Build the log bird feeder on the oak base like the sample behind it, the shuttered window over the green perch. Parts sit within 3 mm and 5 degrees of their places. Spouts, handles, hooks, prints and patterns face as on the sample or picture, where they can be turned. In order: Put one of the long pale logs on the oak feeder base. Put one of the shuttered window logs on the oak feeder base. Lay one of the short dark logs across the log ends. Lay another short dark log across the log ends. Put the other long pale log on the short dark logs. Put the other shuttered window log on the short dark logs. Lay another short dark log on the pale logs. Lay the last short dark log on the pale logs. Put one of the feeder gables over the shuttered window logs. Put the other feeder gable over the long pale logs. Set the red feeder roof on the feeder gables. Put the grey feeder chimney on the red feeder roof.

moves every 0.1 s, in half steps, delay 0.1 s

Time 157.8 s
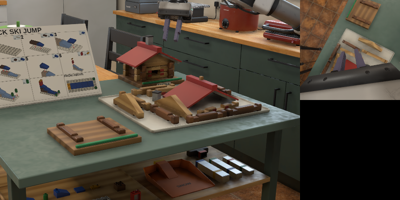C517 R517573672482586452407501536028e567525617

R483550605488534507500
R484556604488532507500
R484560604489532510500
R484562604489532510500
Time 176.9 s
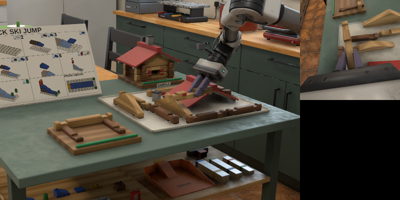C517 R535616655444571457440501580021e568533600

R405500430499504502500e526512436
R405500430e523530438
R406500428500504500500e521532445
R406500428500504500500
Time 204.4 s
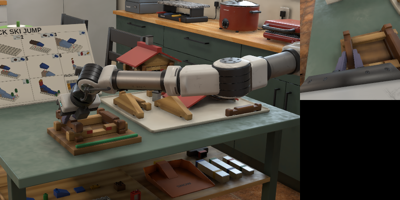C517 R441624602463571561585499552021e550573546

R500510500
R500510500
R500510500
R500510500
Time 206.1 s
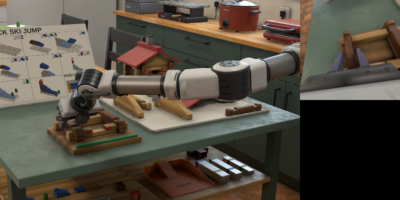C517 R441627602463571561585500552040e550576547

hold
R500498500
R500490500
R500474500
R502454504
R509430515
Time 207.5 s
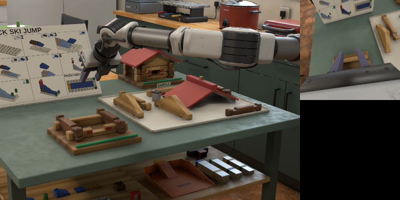C517 R455597627463572559585500553040e552553543

R560496602498500499500
R560506602498498499500
R559512601498498499500
R558522599498500499500
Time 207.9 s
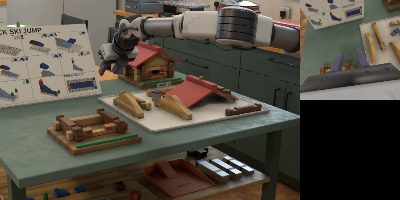C517 R468597648463573557584500554040e551542548

R558534596498500499500
R555548592499500497500
R553558588499500497500e472504558
R551564584498498499500e470520559
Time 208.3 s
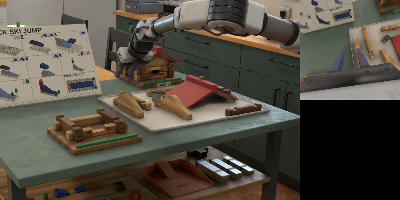C517 R479604667464574557584500554040e547535560

R549568583498498499500e470522562
R544568576e473520566
R539568562498500499500
R526556540
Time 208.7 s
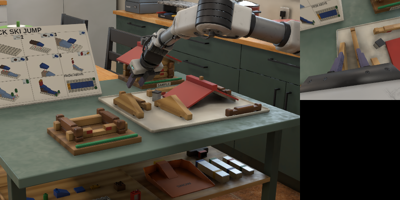C517 R488618684464575555584500555040e541539572

R514540523
R505524508
R501512503
hold
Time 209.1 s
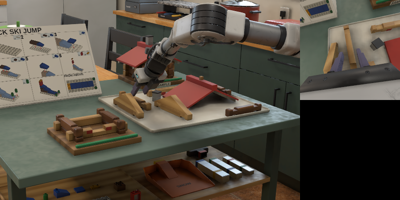C517 R491626688464575555584500555040e538544578

hold
hold
R500504500
R500512500
R500522500
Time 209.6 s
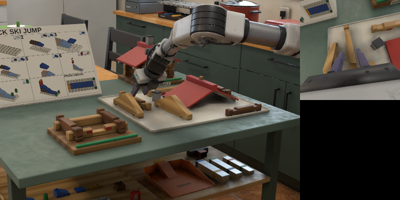C517 R491626688464575555584500555040e538545578

R501528498
R501530498
R500530500
R498524499
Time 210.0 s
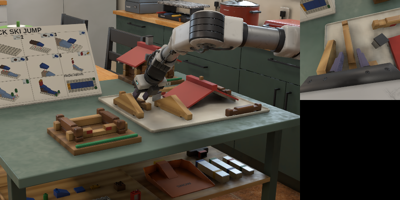C517 R491632688464575555584500555040e537549578

R498518499
R500508500
hold
hold
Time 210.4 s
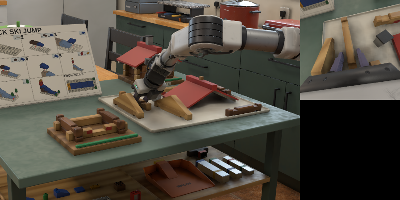C517 R491635688464575555584500555040e537552578

R500500500500500500460
hold
hold
hold
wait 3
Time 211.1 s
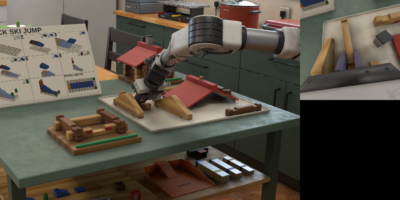C517 R491635688464575555584500555021e537552578

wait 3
R500496500
R500492500
R500478500e503474502
R499462497500498500500e506466499
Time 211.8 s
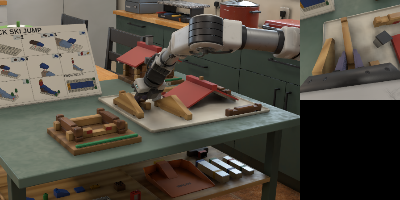C517 R491634688464575555584500555021e537551578

R495442492500494500500e510456492
R489428484500488500500e513452487
R479422470500478500500e517448480
R474422460500470500500e519454474
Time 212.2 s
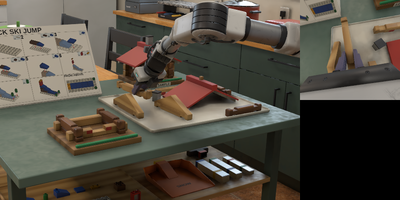C517 R489622685461575553580500559021e539543577

R466436450500462500500e513482468
R463452446500460500500e509496470
R461474442500458500500
R463488443500460500500
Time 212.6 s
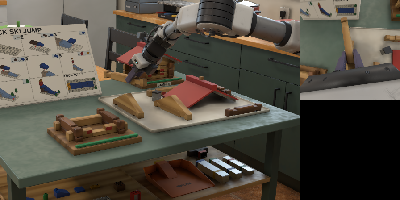C517 R483610675449575541562500578021e541538571

R464496444500460500500
R464498444500458500500
R464500441500458500500
R464500441500458500500
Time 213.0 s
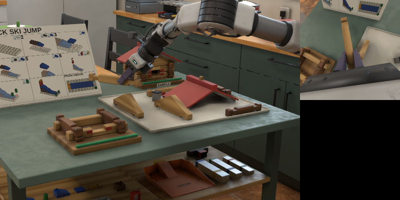C517 R475609664439576524537500593021e542537569

R467500441499460502500
R467500444499460502500e499494509
R467500444500458500500e498496511
R468500442500458500500e497498512
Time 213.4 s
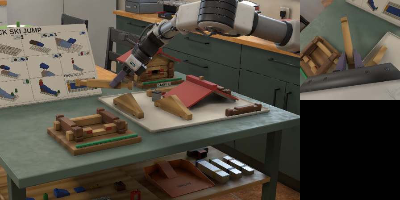C517 R468609650434575503506500600021e542537570

R469500440500458500500e495504511
R468500442500460500500e496500514
R468500442500460500500e495502516
R468500442498460499500e492510516
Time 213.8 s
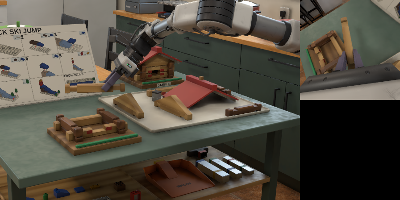C517 R462609640436575487480500598021e541537572

R470504443498460499500e492514516
R474510448500462500500
R480518457499468502500
R484524469499476502500
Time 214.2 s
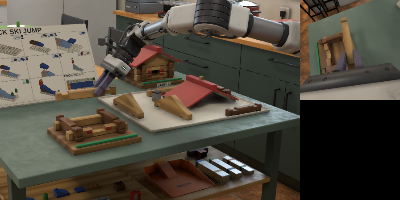C517 R457610629442576470455501589021e540539575

R490526482
R495526492500496500500
R499522497500498500500
R500518500
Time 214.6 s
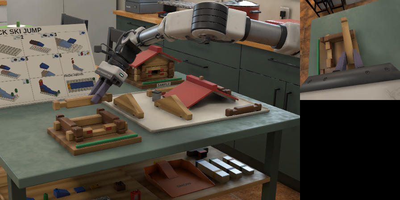C517 R455616625444575465447501585021e539543577

R500512500
R500506500
R500502500
hold
